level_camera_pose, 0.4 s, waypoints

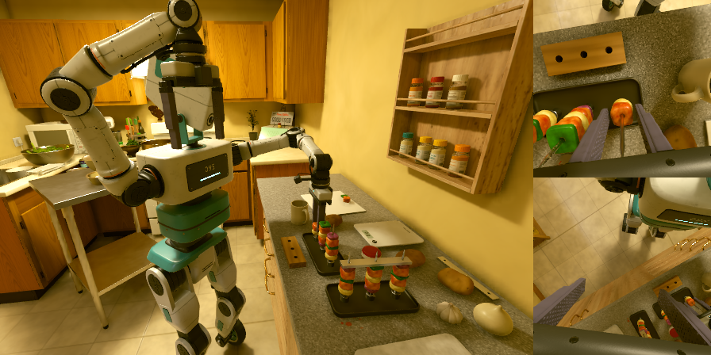R -165 103 587, 0 100 0, 54 0 84, 128. L 191 500 833, 0 100 0, -11 0 99, 46. Base. Camera 1487, -1 33 94, 100 2 0
R459526397500600500554500584128 L548625458500600500489500599046 B500500500

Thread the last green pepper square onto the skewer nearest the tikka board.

L550602460501600500489500599046
